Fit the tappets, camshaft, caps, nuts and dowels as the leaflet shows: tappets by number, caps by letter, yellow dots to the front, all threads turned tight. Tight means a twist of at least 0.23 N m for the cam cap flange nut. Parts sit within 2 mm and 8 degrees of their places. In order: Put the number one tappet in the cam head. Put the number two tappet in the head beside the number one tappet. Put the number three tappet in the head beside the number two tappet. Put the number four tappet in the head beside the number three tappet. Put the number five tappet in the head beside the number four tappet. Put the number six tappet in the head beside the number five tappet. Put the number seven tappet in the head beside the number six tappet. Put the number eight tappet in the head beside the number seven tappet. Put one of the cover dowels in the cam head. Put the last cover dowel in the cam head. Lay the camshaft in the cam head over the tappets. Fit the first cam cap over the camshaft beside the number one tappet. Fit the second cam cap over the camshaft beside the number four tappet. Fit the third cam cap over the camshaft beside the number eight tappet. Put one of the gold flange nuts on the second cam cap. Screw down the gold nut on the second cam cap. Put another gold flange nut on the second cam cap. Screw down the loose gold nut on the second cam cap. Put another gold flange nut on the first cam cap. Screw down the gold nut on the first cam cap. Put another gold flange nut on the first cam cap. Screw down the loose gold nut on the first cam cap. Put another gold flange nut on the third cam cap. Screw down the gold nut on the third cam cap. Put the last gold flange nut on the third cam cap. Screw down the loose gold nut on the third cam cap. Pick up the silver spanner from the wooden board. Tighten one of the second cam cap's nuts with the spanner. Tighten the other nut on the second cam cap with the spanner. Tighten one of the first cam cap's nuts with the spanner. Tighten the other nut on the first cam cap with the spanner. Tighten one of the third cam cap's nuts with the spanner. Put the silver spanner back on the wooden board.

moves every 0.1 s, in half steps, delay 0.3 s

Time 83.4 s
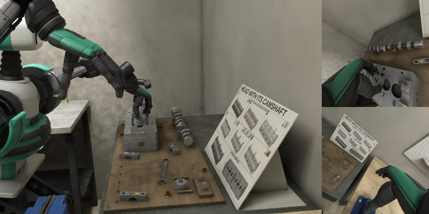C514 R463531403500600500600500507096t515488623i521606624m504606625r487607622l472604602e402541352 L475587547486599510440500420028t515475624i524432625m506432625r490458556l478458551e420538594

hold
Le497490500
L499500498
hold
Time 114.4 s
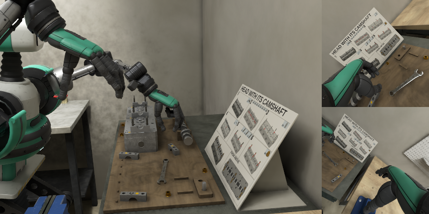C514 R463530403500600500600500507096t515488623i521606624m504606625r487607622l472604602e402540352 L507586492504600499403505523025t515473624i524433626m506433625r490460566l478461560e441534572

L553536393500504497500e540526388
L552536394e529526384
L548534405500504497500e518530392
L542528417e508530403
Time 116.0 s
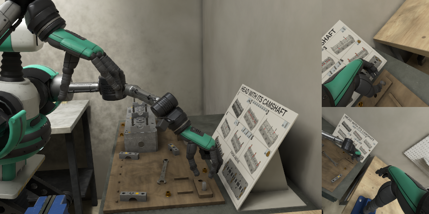C514 R463531403500600500600500507096t515488623i521606624m504606625r487607622l472604602e402540352 L527601447505600498404505528025t515473624i524433626m506433625r490460566l478461560e454550526

L500538500
L501538502e497534500
L500530500e497532500
L498518501
hold
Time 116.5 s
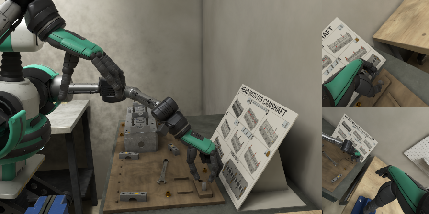C514 R463531403500600500600500507096t515488623i521606624m504606625r487607622l472604602e402540352 L527607447504600499404505528025t515473624i524433626m506433625r490460566l478461560e454554526

hold
hold
Lt500495500i500506500m500505500
hold
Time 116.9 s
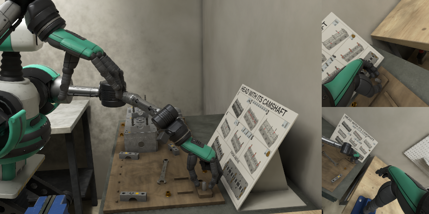C514 R463531403500600500600500507096t515488623i521606624m504606625r487607622l472604602e402540352 L527610447505600498404505528025t515473624i524433626m506433625r490460566l478461560e454557526

Lt500495500i500507500m500505500
L500500500t500495500i500507499m500505500
Lt500496500i500507499m500505500
Lt500495500i500506500m500505500
Lt500495500i500505500m500505500
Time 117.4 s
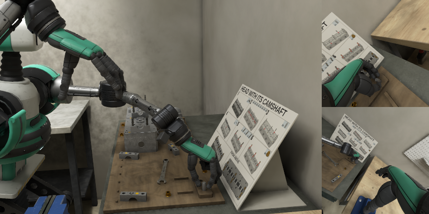C514 R463531403500600500600500507096t515488623i521606624m504606625r487607622l472604602e402540352 L527610447505600498404505528014t515468625i524440626m506438625r490460566l478461560e454557526

Lt499500500i500504500m500505500
Lt500495498i499502499m500501499
Lt501490496i499503498m500502497r500500498l501499498
Lt501486495i498503498m500503497r500500497
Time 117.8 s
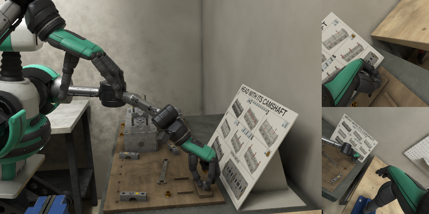C514 R463531403500600500600500507096t515488623i521606624m504606625r487607622l472604602e402540352 L527610447505600498404505528004t515465625i524447626m506443626r490460566l478461560e454557526

Lt501488496i498504498m500505497r500500497l501500497
L498490501t501490497i498505498m500506498r500500497l501500497
L498478504r500500497
L493466518r500500497l500500498
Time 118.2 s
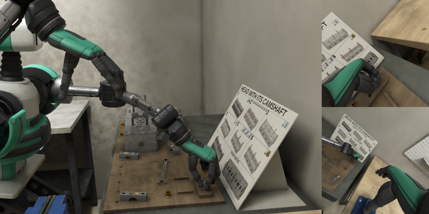C514 R463531403500600500600500507096t515488623i521606624m504606625r487607622l472604602e402540352 L527610447505600498404505528003t515462624i524447625m506443625r490460564l479460558e454557526

L485458537r500500497l500500498
L477456561
L468460586r500499497l500499498e493478602
L463466605500500500500e484480619
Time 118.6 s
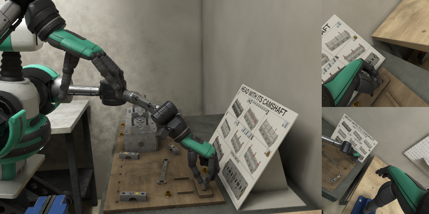C514 R463531403500600500600500507096t515488623i521606624m504606625r487607622l472604602e402540352 L526606449505600498404505528003t515462624i523447625m506443625r490460560l479461555e454554531

L457470614e472484623
L455472618i499505498r500499499l500499499e462488621
L455472618e451488616
L454474617e443492610
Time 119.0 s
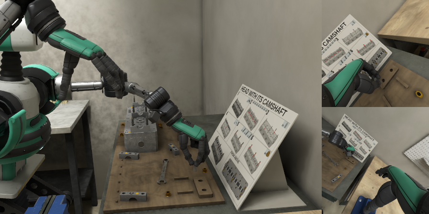C514 R463531403500600500600500507096t515488623i521606624m504606625r487607622l472604602e402540352 L520598467506600498404506527003t515462624i523447625m506443625r490459557l479460552e452551553

L454470617t500490497r499499499l500499499e436492600
L454472620e425494599
L455472618e417492592
L455474618e411496584
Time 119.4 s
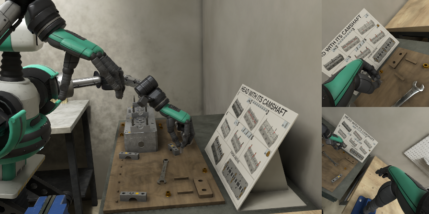C514 R463531403500600500600500507096t515488623i521606624m504606625r487607622l472604602e402540352 L511592491506600498404506527003t515462624i523447625m506443625r490459557l478459552e441549576

L455474618e407494572
L455478618
L455482618
L454492617
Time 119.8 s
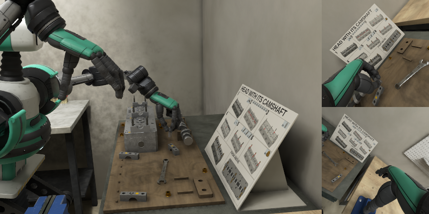C514 R463531403500600500600500507096t515488623i521606624m504606625r487607622l472604602e402540352 L502587515506600498404506527003t515463624i523447625m506443625r490458556l478458551e423548593

L456496616m499507497r500499500
L461506603
L468510583
L479512554
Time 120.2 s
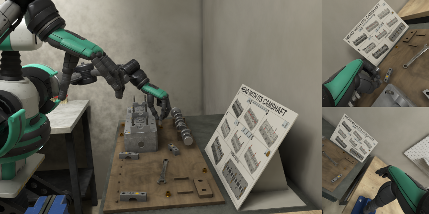C514 R463531403500600500600500507096t515488623i521606624m504606625r487607622l472604602e401540352 L492584541506600498404506527003t515463624i523447625m506443625r490458556l478458551e402549604

L489512529
L497510512
hold
hold
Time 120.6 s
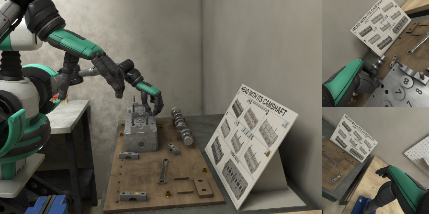C514 R463531403500600500600500507096t515488623i521606624m504606625r487607622l472604602e401540352 L488586553506600498404506527002t515462624i523447625m505443625r490457556l478458551e390550606

hold
hold
L500500500
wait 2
L496504498
L495508496500502500500
L495510496
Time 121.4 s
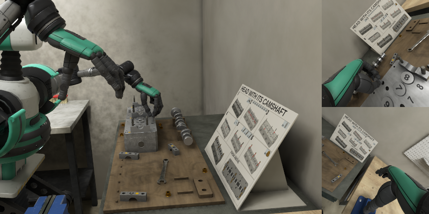C514 R463531403500600500600500507096t515488623i521606624m504606625r487607622l472604602e401540352 L488587554505600498404505527002t515462624i523447625m505443625r490457556l478458551e390550606

L499506498t500491497i500503499
L500504500
L501502502
hold
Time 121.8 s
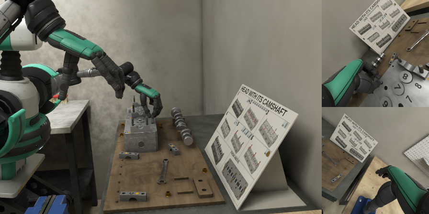C514 R463531403500600500600500507096t515488623i521606624m504606625r487607622l472604602e401540352 L487589554505600498404505528002t515462624i523447625m505443625r490457556l478458551e389550606

L500500503t500493498i499502500m500506497
L498502501t499494498i499501500m501505497
L497502500
L499502498
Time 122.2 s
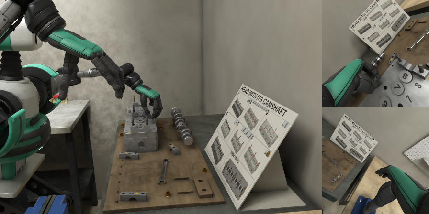C514 R463531403500600500600500507096t515488623i521606624m504606625r487607622l472604602e401540352 L487589554505600498404505528002t515462624i524448625m505443625r490457556l478458551e389550606

hold
L502502499
L500502500
hold
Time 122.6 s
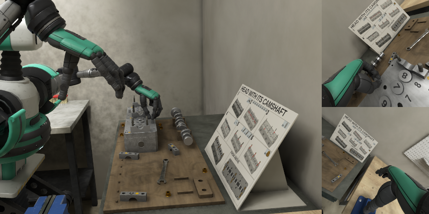C514 R463531403500600500600500507096t515488623i521606624m504606625r487607622l472604602e401540352 L487590554505600498404505528003t515463624i524447625m507443625r490457556l478458551e389550606

Lt500493498
hold
Lt500492498i500502499
L500500500t500492497
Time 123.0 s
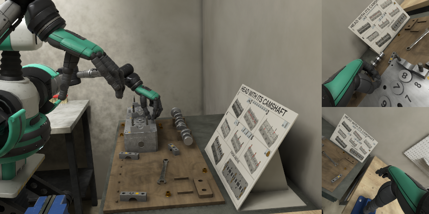C514 R463531403500600500600500507096t515488623i521606624m504606625r487607622l472604602e401540352 L487590554505600498404505528003t515463624i524447625m507443625r490457556l478458551e389550606

L500504500m499506497
L500508500t500492497
L499512498
L499516498m500506498
L500514500
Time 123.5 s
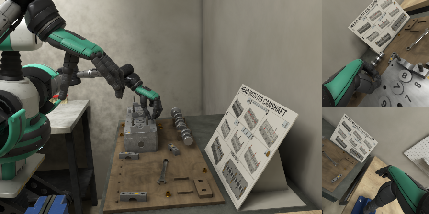C514 R463531403500600500600500507096t515488623i521606624m504606625r487607622l472604602e401540352 L487591554505600498404505528002t515463624i524448625m506443625r490457556l478458551e389550606

L500510500t499494498m500505498
Li499501500
L499504498
hold
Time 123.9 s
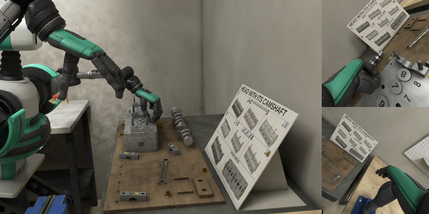C514 R463531403500600500600500507096t515488623i521606624m504606625r487607622l472604602e401540352 L487593554505600498404505528002t515463624i524448625m506443625r490457556l478458551e389551606

hold
L500500500t500495498m500504498
Lt500498500i500501500m500501500
L500498500t500501500i500499500m500499500
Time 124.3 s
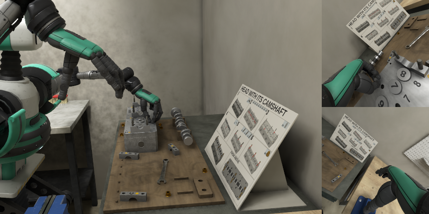C514 R463531403500600500600500507096t515488623i521606624m504606625r487607622l472604602e401540352 L487594554505600498404506528003t515463624i524447625m506443625r490457556l478458551e389551606

L500494500t500501500i500498500m500499500
L500480500t500502500i500497500m500498500
L500460500t500502500i500497500m500498500
L500440500t500506500i500493500m500495500r500501501l500501501
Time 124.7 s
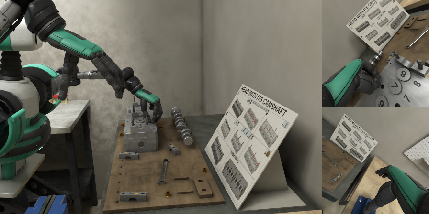C514 R463531403500600500600500507096t515488623i521606624m504606625r487607622l472604602e401540352 L487593554505600498404505528006t515465624i524446625m506442625r490457556l478458551e389551606

L500432500t500508500i500489500m500493500r500502504l500500503
L500430500t500506500l500501504
L499438498r500501507l501502506
L499454498
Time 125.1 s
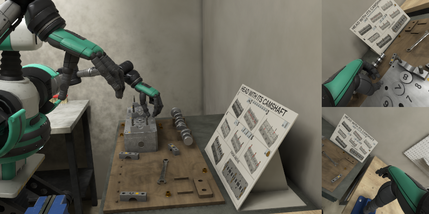C514 R463531403500600500600500507096t515488623i521606624m504606625r487607622l472604602e401540352 L487583554505600498404506528017t515470624i524439625m506437625r490458558l478458552e390549606

L500472500r500500504l500500502
L500486500r500500502l500500502
hold
Lr500500501
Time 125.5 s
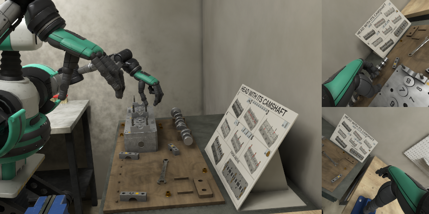C514 R463531403500600500600500507096t515488623i521606624m504606625r487607622l472604602e401540352 L487574554505600498404505528024t515473624i524434625m506434625r490460564l478460558e392548606

L500500500l501501501
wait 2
B500504500
B500514500
B500528500
B499539500
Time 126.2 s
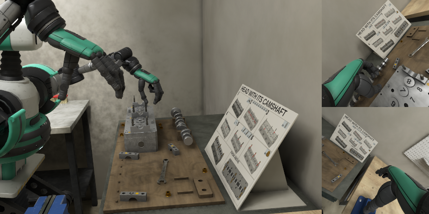C514 R463531403500600500600500507096t515488623i521606624m504606625r487607622l472604602e401540352 L487573554505600499404505528025t515473624i524434625m506434625r490460566l479461560e392548606

B499545500
B499543500
B500534500
B500520500
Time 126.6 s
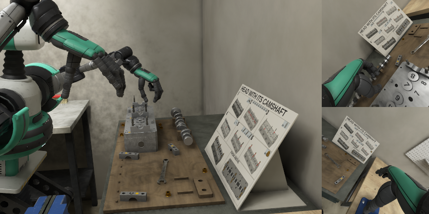C514 R462531415500600501600500507096t515488623i521606624m504606625r487607622l472604602e400540366 L486573565505600499404505528025t515473624i524434625m506434625r490460566l479461560e391548620

hold
hold
hold
hold
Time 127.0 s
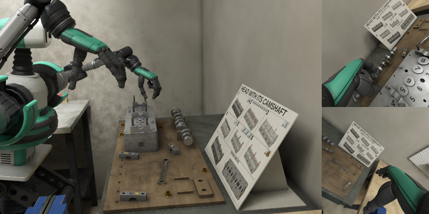C514 R461530429500600500600500507096t515488623i521606624m504606625r487607622l472604602e400540376 L485573579505600498404506528025t515473624i524434625m506434625r490460566l479461560e390548630

hold
hold
hold
hold
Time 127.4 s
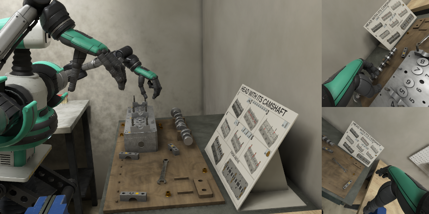C514 R461531427500600500600500507096t515488623i521606624m504606625r487607622l472604602e400540376 L485573578505600498404505528025t515473624i524434625m506434625r490460566l479461560e391548630

hold
hold
hold
Lt500504501i500494501m500503498
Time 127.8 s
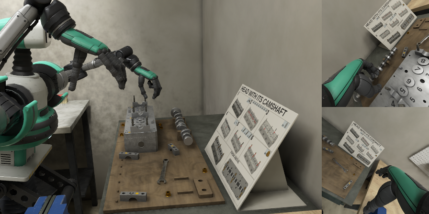C514 R461531427500600500600500507096t515488623i521606624m504606625r487607622l472604602e400540376 L485573577505600499404505528025t515473624i524434625m506434625r490460566l479461560e391548630

Lt500516502i498481502m499516486
Lt500529501i495471501m499523467
Lt501530499i493470497m500516462
Lt500523497i494481496m501505471
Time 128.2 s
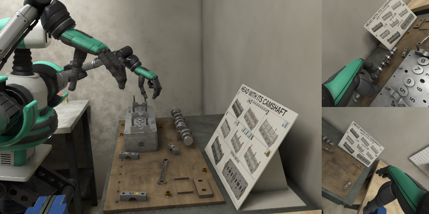C514 R461531427500600500600500507096t515488623i521606624m504606625r487607622l472604602e400540376 L485573578505600498404505528028t515476625i524430626m506436623r490460566l479461560e391548630

Lt500512497m501501486
Lm501502493
Li499498499m500500495
Lm500499496
